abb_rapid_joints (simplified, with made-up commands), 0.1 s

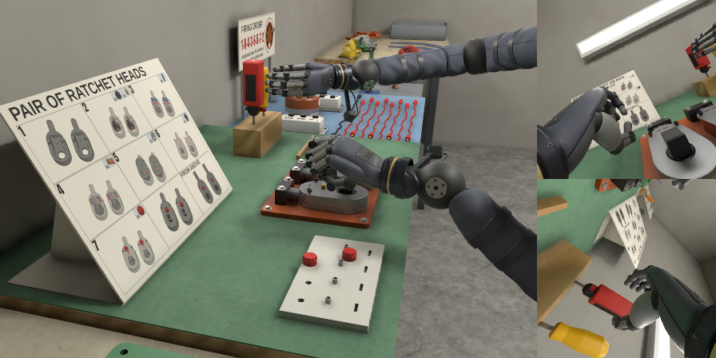R joints 64 58 -74 92 40 7 -54, 710 -237 172, 100 0 0, 0 100 0, 66, tips 15 7 124, 21 87 125, 4 88 125, -12 88 122, -28 90 109. L joints -3 9 -14 127 -6 -31 23, 540 115 94, 77 -28 -58, -60 -2 -80, 5, tips 18 -32 107, 18 -62 108, 7 -43 74, -10 -40 66, -21 -39 60. Torso joints 682. Base. Camera 366 967 422, 27 -89 -37, -96 -29 0
T_ROB_R: MoveAbsJ [64.0,57.6,-73.8,91.9,40.3,7.0,-54.3], v10, fine, tool0;
T_ROB_R: g_MoveTo 65.6;
T_ROB_R: Set_thumb [15.4,6.8,124.3];
T_ROB_R: Set_index [21.0,87.1,125.3];
T_ROB_R: Set_middle [4.0,87.8,125.3];
T_ROB_R: Set_ring [-12.3,87.8,121.9];
T_ROB_R: Set_little [-27.8,89.6,109.1];
T_ROB_L: MoveAbsJ [-3.3,8.8,-14.2,127.4,-5.8,-31.4,23.3], v10, fine, tool0;
T_ROB_L: g_MoveTo 5.2;
T_ROB_L: Set_thumb [17.8,-32.2,106.7];
T_ROB_L: Set_index [18.0,-61.5,107.8];
T_ROB_L: Set_middle [6.5,-43.2,74.1];
T_ROB_L: Set_ring [-9.5,-40.0,66.2];
T_ROB_L: Set_little [-21.5,-39.2,60.1];
Set_torso [681.7];
Set_base [0.0,0.0,0.0];

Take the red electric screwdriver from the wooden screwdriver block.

T_ROB_R: g_MoveTo 65.9;
T_ROB_R: Set_thumb [15.4,6.5,124.3];
T_ROB_R: Set_index [21.0,87.3,125.2];
T_ROB_R: Set_middle [4.0,87.6,125.3];
T_ROB_R: Set_ring [-12.4,87.7,121.8];
T_ROB_L: MoveAbsJ [-6.3,9.1,-13.7,130.9,-8.1,-35.5,31.8], v150, fine, tool0;
T_ROB_L: g_MoveTo 4.9;
T_ROB_L: Set_thumb [17.9,-32.1,106.6];
T_ROB_L: Set_index [18.0,-61.4,107.7];
T_ROB_L: Set_middle [6.5,-43.3,74.3];
T_ROB_L: Set_ring [-9.5,-40.0,66.3];
T_ROB_L: Set_little [-21.0,-39.1,59.8];
